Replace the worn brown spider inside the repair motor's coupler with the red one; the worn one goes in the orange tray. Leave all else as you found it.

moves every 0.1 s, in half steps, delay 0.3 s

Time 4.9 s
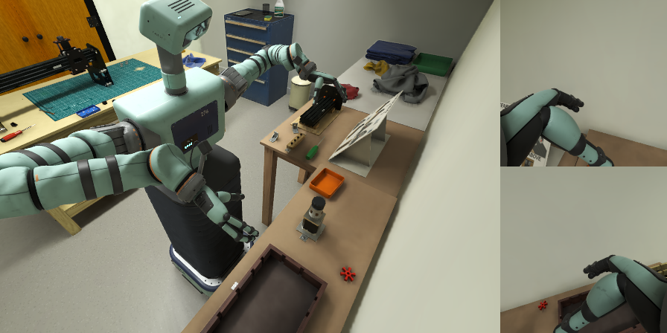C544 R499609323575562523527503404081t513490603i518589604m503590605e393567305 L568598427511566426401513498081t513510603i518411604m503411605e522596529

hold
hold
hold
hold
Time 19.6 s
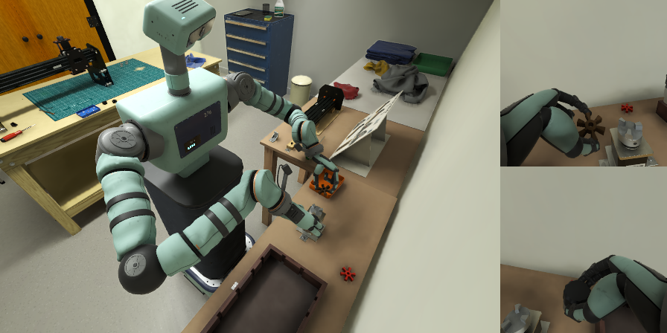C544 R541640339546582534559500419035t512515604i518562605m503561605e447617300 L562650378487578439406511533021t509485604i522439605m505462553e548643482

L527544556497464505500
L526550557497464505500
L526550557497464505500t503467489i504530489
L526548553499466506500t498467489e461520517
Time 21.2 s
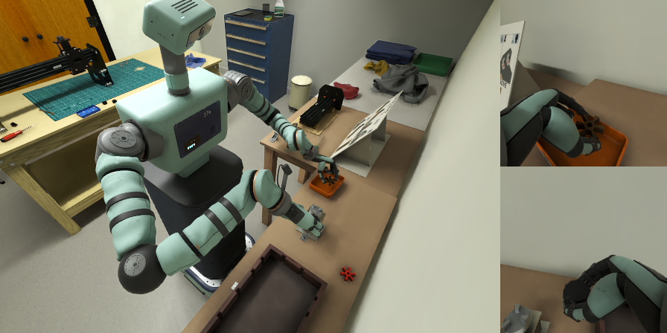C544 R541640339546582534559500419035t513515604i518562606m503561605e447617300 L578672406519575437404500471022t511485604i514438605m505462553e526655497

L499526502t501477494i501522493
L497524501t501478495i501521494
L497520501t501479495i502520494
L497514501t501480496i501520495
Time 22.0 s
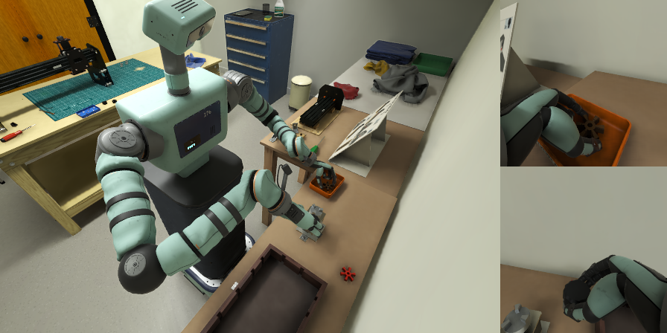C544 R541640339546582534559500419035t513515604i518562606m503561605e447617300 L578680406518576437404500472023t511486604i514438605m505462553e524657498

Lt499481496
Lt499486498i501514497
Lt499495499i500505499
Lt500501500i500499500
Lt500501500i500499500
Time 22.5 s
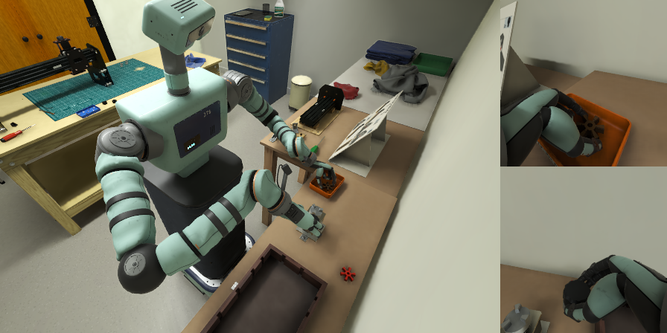C544 R541640339546582534559500419034t513514604i518562605m503561605e447617300 L578681406518576437404500472024t511486604i514438605m505462553e524657498

L497500501t500502500i500499500
Lt499503500i500498500e506496501
Lt499506500i500495500m500500501
Lt499507500i500493500m500501505
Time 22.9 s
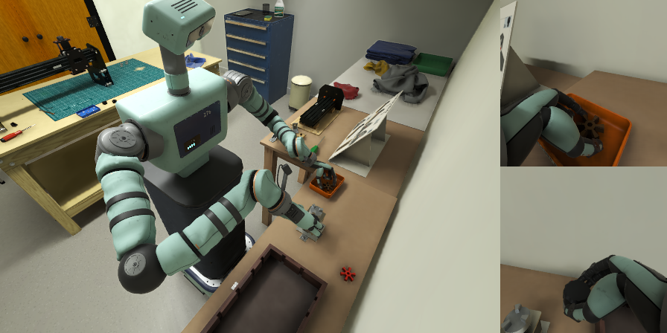C544 R541640339546582534559500419034t513514604i518562605m503561605e447617300 L578681406518576437404500472026t512487604i514435605m505462553e524657498

Lt499507500i499495500m500502506
Lt499506500i499498500m500501506
R495496502 L497496501m500500505
R482496499 L497486501
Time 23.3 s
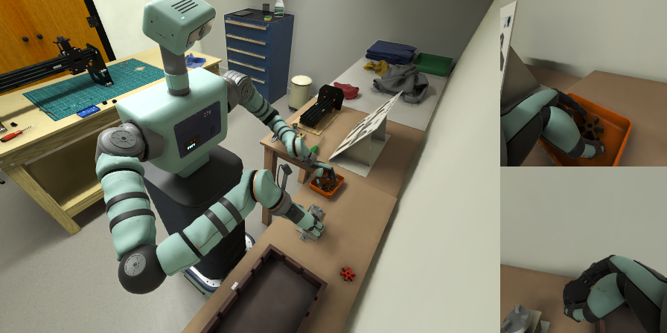C544 R541640339546582534559500419034t513514604i518562605m503561605e447617300 L578681406518576437404500472032t513491604i514430605m505463555e524656498

R465496497 L498474499
R439496491 L498458492502502501500t500498500m500500501
R416498491 L499446481504504500500t500497500m500500501
R406498489 L503448454512508500500
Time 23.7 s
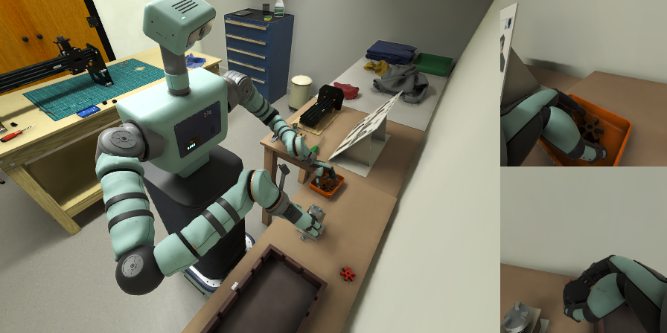C544 R539640339546582534559500419034t513514604i518562605m503561605e446617299 L578679407518576437404500472037t513496604i513429605m505464561e524656498

R408498489 L506456426520512502500t500498500e561498413
R431498492 L508466406526518503500
R456498497 L509472396529520502500
R478498499 L508472393529520502500
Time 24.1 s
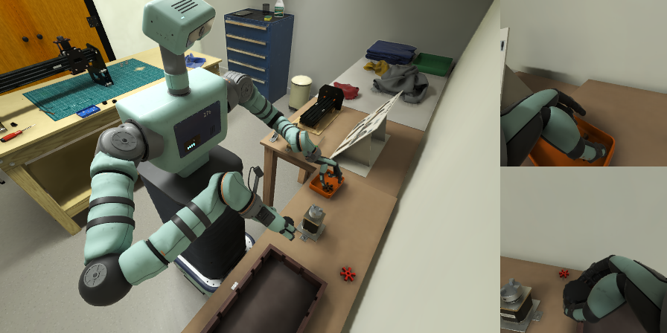C544 R521640337547582534559499419034t513514604i518562605m503561605e432616294 L578670399515580442403501477035t512494604i513429605m505464562e530656492

L506474394528520504500
L501482398523518504500e529462384
L496492402520514502500e518460396
L491504408513510500500e505470407
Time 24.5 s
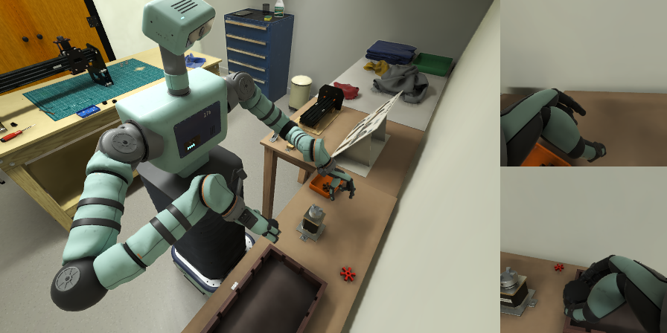C544 R513640335546582534559500419034t513514604i518562605m503561605e422614292 L580664376505591459400502492034t513493604i513429605m505464562e543653465

L483516413509506500500e494478419
L482524417504504500500
L483524418503504499500
L482526420504504500500
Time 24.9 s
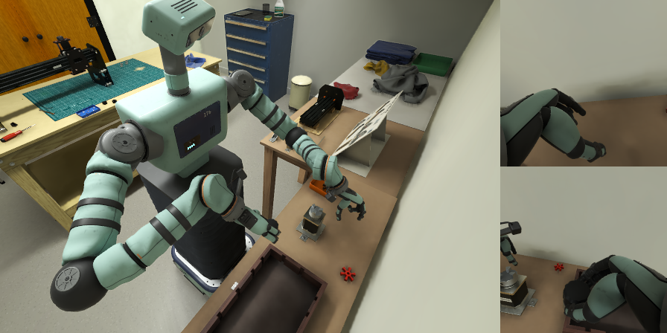C544 R513640335546582534559500419034t513514604i518562605m503561605e422614292 L579665355500596472400501502034t513493604i513429605m505464562e547646441

L481526419504504502500
L481524421502504501500
L483522427503504499500
L488516448
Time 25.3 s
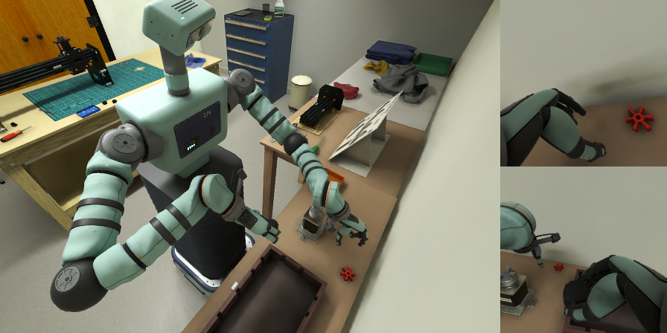C544 R513640335546582534559500419034t513514604i518562605m503561605e422614292 L575671336499597477400500505034t513493604i513429605m505464562e543640423

L492510468
L498504487
hold
L500498504500500500500
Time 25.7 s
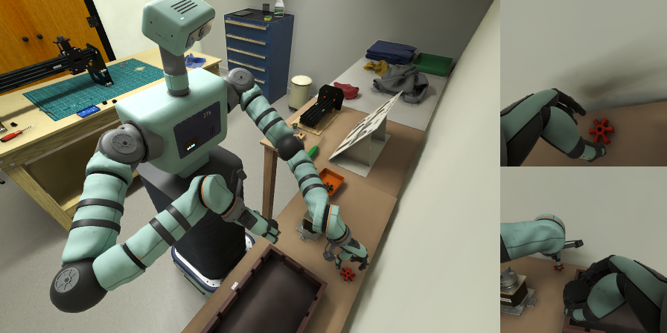C544 R513640335546582534559500419034t513514604i518562605m503561605e422614292 L572675321498598480400500507034t513493604i513429605m505464562e535631408

hold
hold
hold
hold
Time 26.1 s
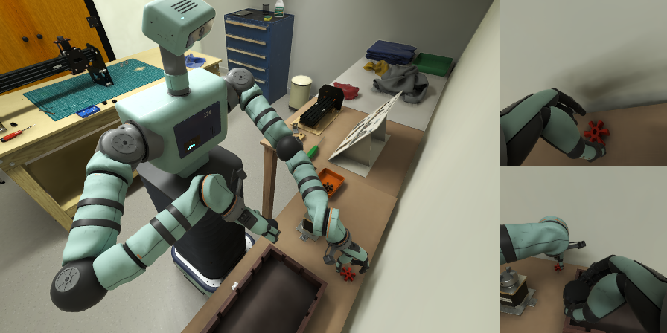C544 R513640335546582534559500419034t513514604i518562605m503561605e422614292 L572676320498598480400500507034t513493604i513429605m505464562e533630405

R500496504 L501498507
R502496505
R502496505
hold
hold
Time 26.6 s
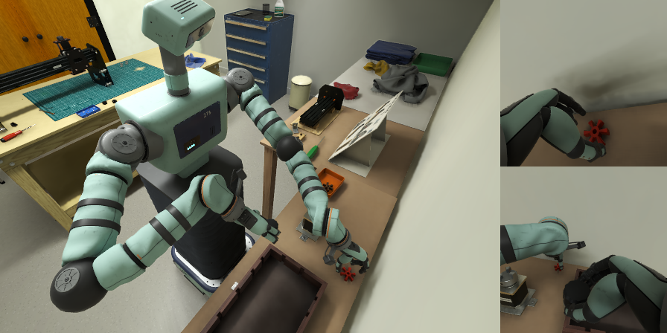C544 R513640335546582534559500419034t513514604i518562605m503561605e422614292 L572676320498598480400500507034t513493604i513429605m505464562e534630405

L498500504
L498506504500502500500
L498512504
L498516504497502501500
L500514504
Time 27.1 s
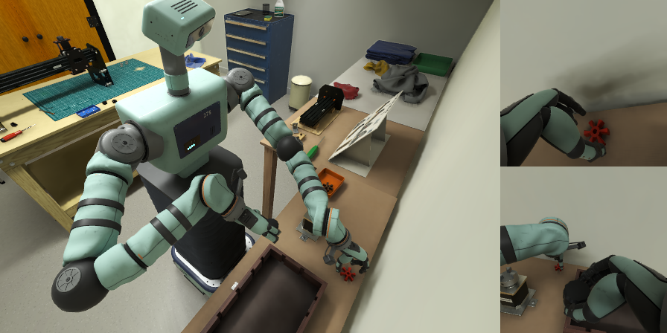C544 R513640336546582534559500419034t513514604i518562605m503561605e422614292 L572676320498598480400500507034t513493604i513429605m505464562e533630405

L500508504500502500500
L497502505
hold
hold
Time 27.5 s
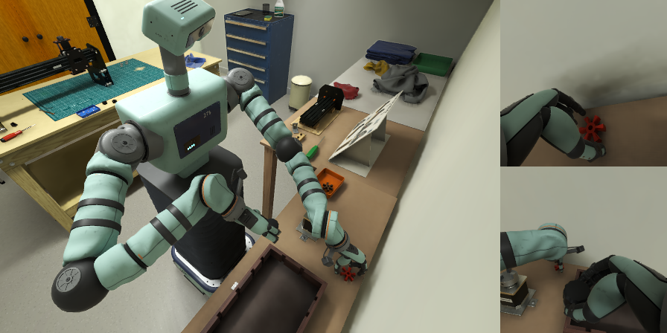C544 R513640336546582534559500419034t513514604i518562605m503561605e422614292 L572680320498598479400500509034t513493604i513429605m505464562e533631406

hold
Lt500495500i500505500
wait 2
Lt500496500i500505500
Lt500496500i500505500
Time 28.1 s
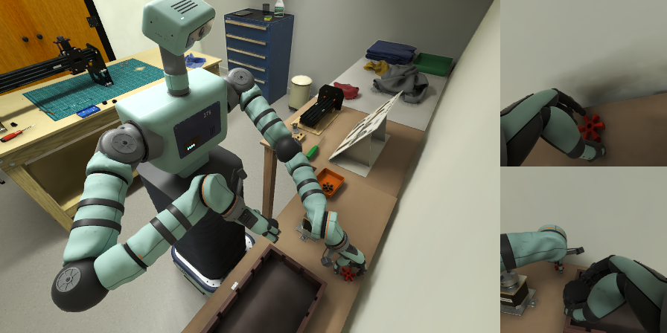C544 R513640336546582534559500419034t513514604i518562605m503561605e422614292 L572681321498598480400500510033t513492604i513430605m505464562e533632406

Lt500496500i500505500
Lt500497500
Lt501490499i501510498m500500498
Lt501484497i502516496m500500497
Lt501482497i502517496
L499492502t501480496i502518496m500500497
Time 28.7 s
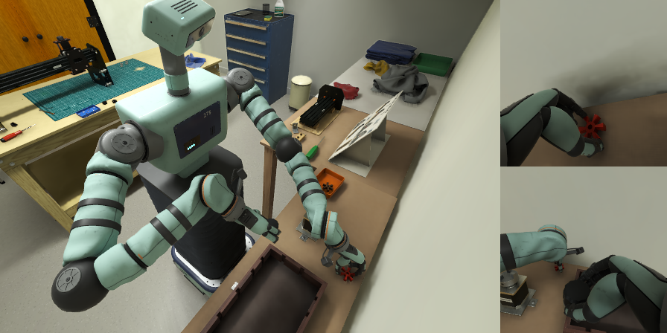C544 R513640336546582534559500419034t513514604i518562605m503561605e422614292 L572681321498598480400500510025t513487605i513436606m505464562e533632406

L499482502t501481496m500500497
L499466506498502499500
L496448511498504499500m500500497e522494514
L492438523500510500500e530500528
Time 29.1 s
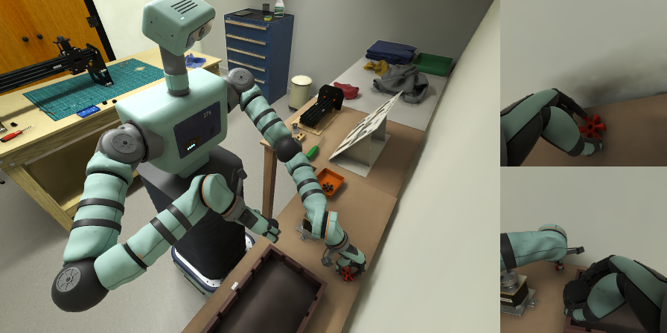C544 R513640336546582534559500419034t513514604i518562605m503561605e422614292 L572680320498598480400500510023t513486605i513438605m505463559e533631405

L484436537500518500500e535514544
R500496504 L478438549500526500500m500500498
L475438559502530501500
R510496503 L473440563502532501500
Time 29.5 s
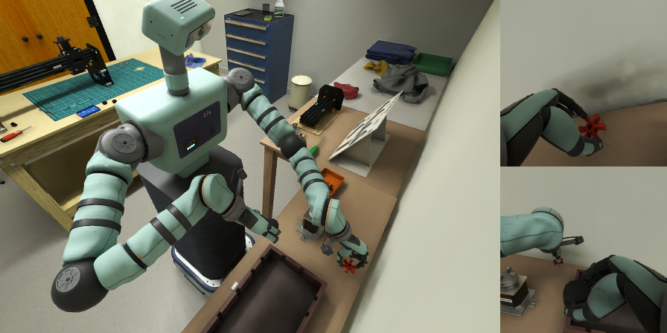C544 R513640335546582534559500419034t513514604i518562605m503561605e422614293 L570669323497598479401500515023t513486604i513437605m505463555e537631410

R526496503 L470440563500534500500m500499499
R546496503 L471446566502534501500
R565496501 L471458566502532501500e526504557
R575498500 L470474568501528503500e522506560
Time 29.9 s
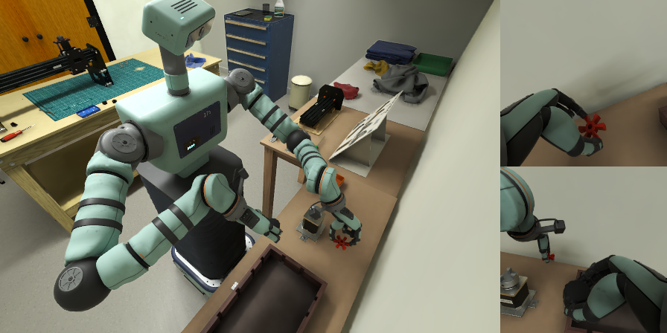C544 R515640336546582534559500419034t513514604i518562605m503561605e423614293 L564656336493598480407501538023t513486604i513437605m505463554e545637423

R577496501 L468488571501524503500
R564494501 L469496565502520501500
R543496501 L473502554502514501500
R522496501 L480504537502508501500
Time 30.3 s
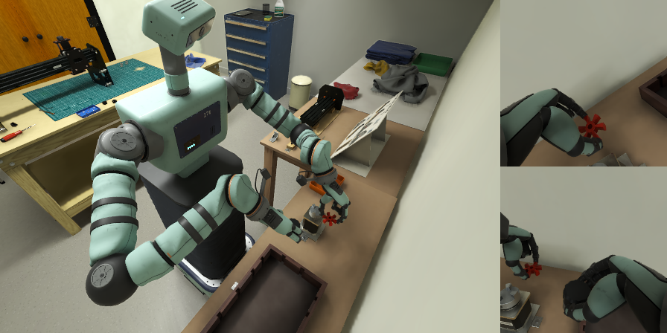C544 R530640335546582534559501419034t513514604i518562605m503561605e435616295 L558649350488598482418501557023t513486604i513437605m505462553e550639437

L488504521
L492502510
L495500504
hold
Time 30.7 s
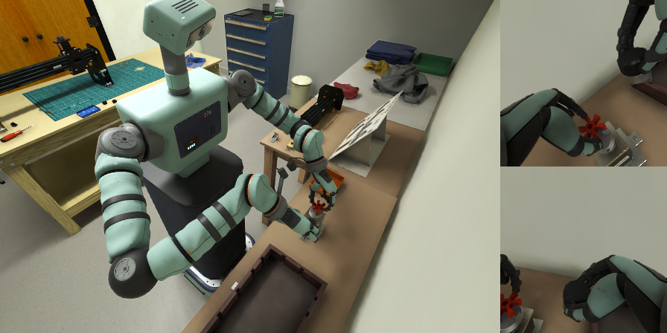C544 R538640336546582534559500419034t513514604i518562605m503561605e443617298 L553650360487598484424500564023t513486604i513437605m505462553e551642447

R499496502
hold
hold
hold
R496496500 L498496499
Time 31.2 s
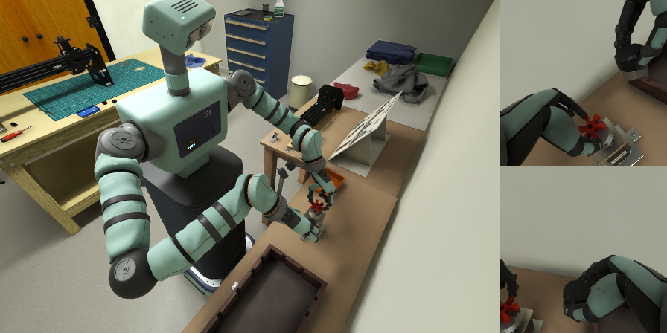C544 R539640335546582534559500419034t513514604i518562605m503561605e443617298 L553650361486598484424500564023t513486604i513437605m505462553e551642449

hold
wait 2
L497498501
L498502499
L500506500
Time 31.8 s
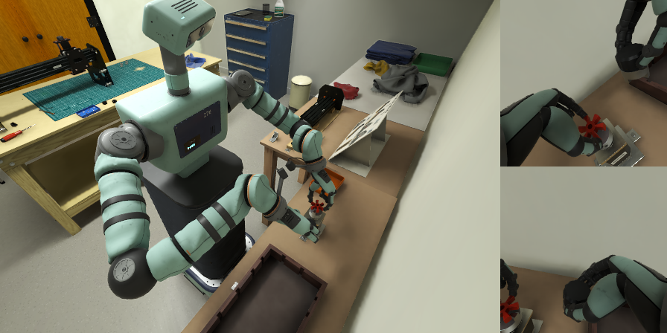C544 R538640335546582534559500419034t513514604i518562605m503561605e443617298 L553650361486598484424500564023t513486604i513437605m505462553e551642448

L499506502
L499506502
L498506504
L498504504
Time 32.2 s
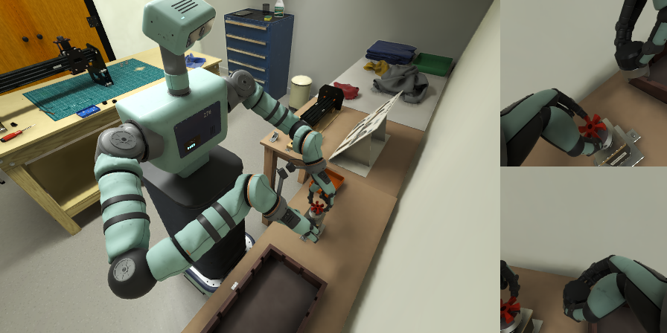C544 R538640335546582534559500419034t513514604i518562605m503561605e443617298 L553652361486598484424500564023t513486604i513437605m505462553e551643448

L499502502
L499502502
hold
L499500502500498500500
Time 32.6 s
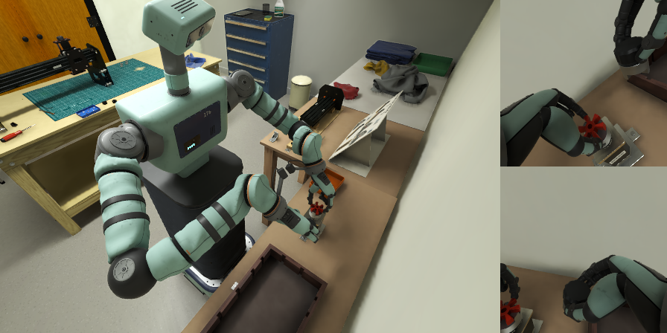C544 R538640335546582534559500419034t513514604i518562605m503561605e443617298 L553653361487598484424500564023t513486604i513437605m505462553e550644449

hold
L499500502500500500500
L499502502t502478495i502522494
L499504502t504469490i504530489
L499508502t504468489i504531488
L497510501t503467489i506532488
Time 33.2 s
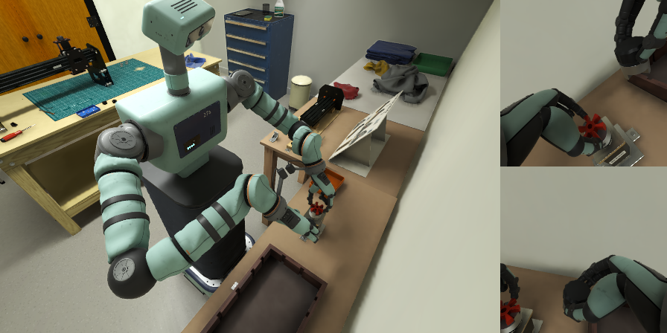C544 R538640335546582534559500419034t513514604i518562605m503561605e443617298 L553653361487598484423500564023t513486604i513437605m505462553e550644449

L497512501
L498514499
L498512499
Rt501519496i498488497m501494499 L497510501
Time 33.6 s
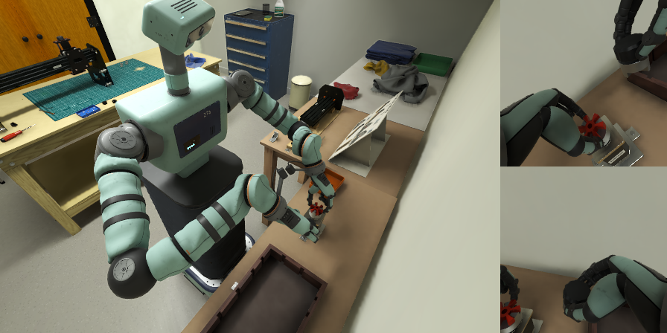C544 R538640335546582534559500419034t513514604i518562605m503561605e443617298 L553654361487598484423500564022t514485604i512438605m505462553e550644450

hold
L498504499
L498502499t501467489i506532488
hold
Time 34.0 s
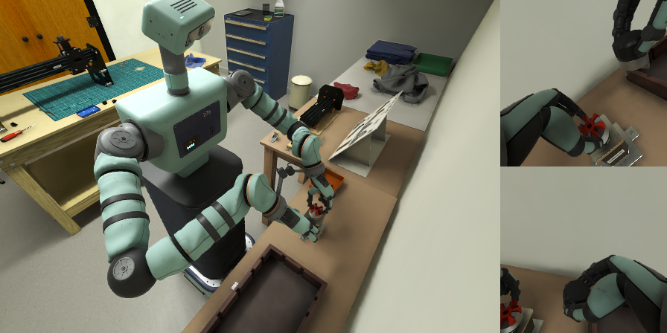C544 R538640335546582534559500419034t513514604i518562605m503561605e443617298 L553655361487598484423500564022t514485604i512438605m505462553e549645450

hold
Rt501524494i500484496m501492498 Lt500482496i503517496
Rt501525493 Lt501500500i500501500
Rt501526493 Lt500501500i500499500
Rm500492497 L497502501t501501500i500498500
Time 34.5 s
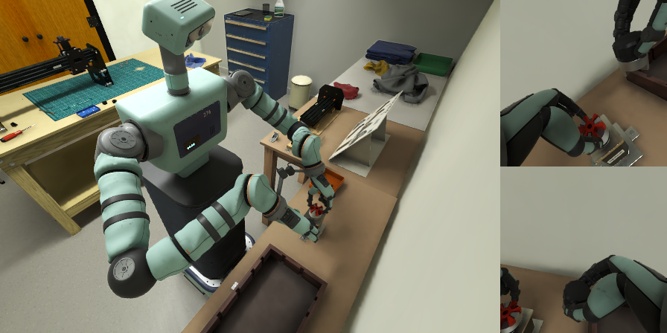C544 R538640335546582534559500419035t513514604i516562605m504561606e443617298 L553655361487598484423500564022t514485604i512438605m505462553e549645450

Lt500501500i500498500
Lt500502500i500498500
Lt499507500i500492500m500501503
Lt499506500i501494500m500500505
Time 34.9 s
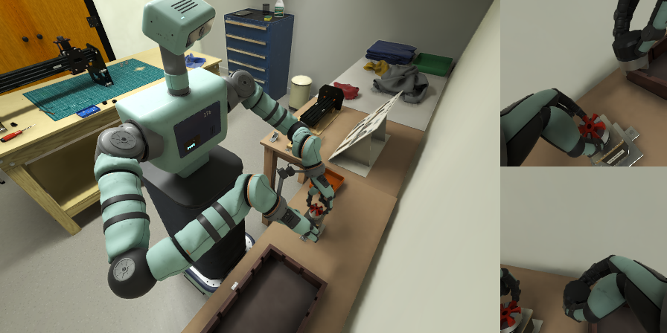C544 R538640335546582534559500419034t512515604i517562605m504561606e443617298 L553656361487598484423500564026t514488605i512436605m505462553e549645450

Lt499503500m500500505
Rt503525493 Lm500500505
L497494501m500500504
L499486502m500501504
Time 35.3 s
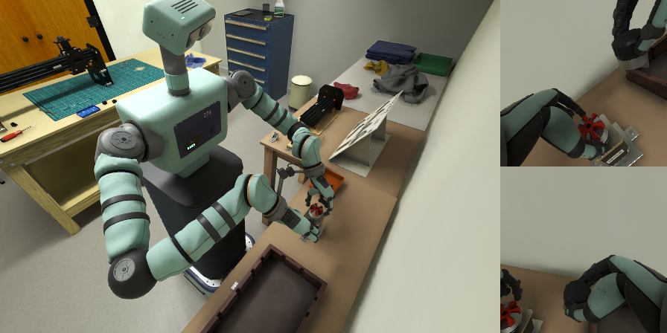C544 R538640335546582534559500419034t512515604i517562605m504561605e443617298 L553656361486598484423500564034t513493605i512430605m505463556e549645450

L503478504497500501500t500499500m500500502
L510474510494500503500
R502496508 L524480518489496508500
R507496520 L541496525482494513500
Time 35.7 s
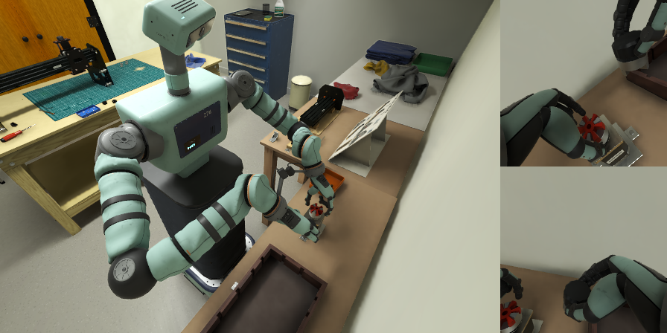C544 R538640335546582534559500419034t512515604i517562605m504561605e443617298 L553655361486598484423500564035t513493605i513429605m505463561e550645449

R517498539 L553508531476492519500
R530498562e554502527 L559514534475492521500
R535498574e563502535 L557518533474492518500
R535498574501500498500e565506540 L552518531476492514500
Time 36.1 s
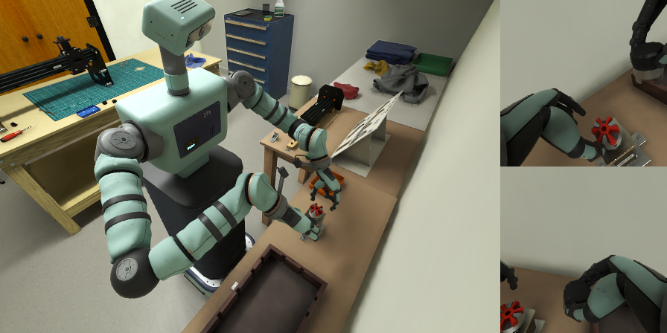C544 R539640337546582534559500419034t512515604i517562605m504561605e445617299 L558652363481595475422501562034t513493605i513429605m505463562e550645455

R531502565e554508539 L538516523483494511500
R526506548 L518510512490496506500
R517506532 L504506505496498503500
R508504518 L500502500
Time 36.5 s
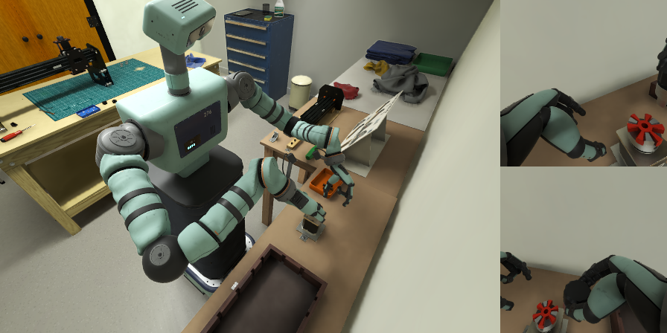C544 R547641352546582534559500419034t512515604i517562605m504561605e458618306 L571655370470585457418500557034t513493605i513429605m505463562e546650467

R502500508
hold
R497498501
hold
